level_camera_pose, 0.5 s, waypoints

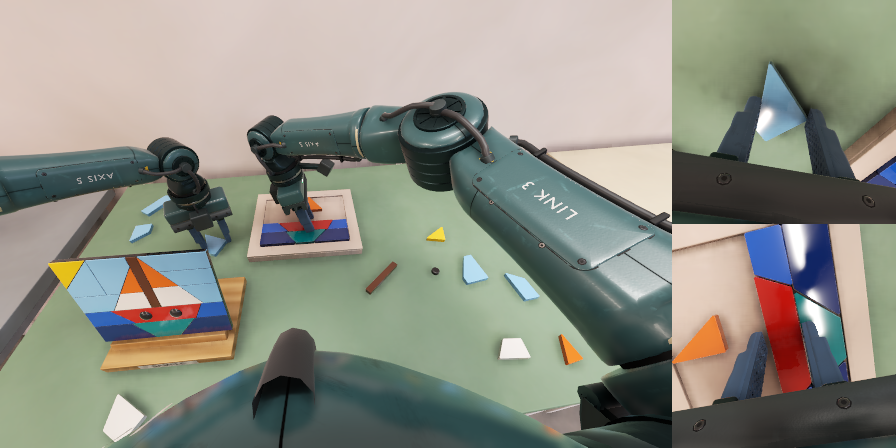R -64 422 421, 26 96 -5, 10 -7 -99, 33. L -274 443 378, 0 100 0, 88 0 47, 41. Base. Head -8 46. Camera 461, 0 72 70, 100 0 0
R484606355526596495510493401033 L432611345500600500588500547041 B500500500 E500500

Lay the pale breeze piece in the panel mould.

R487600354528596496510492401073 L433604346500600500591500542031
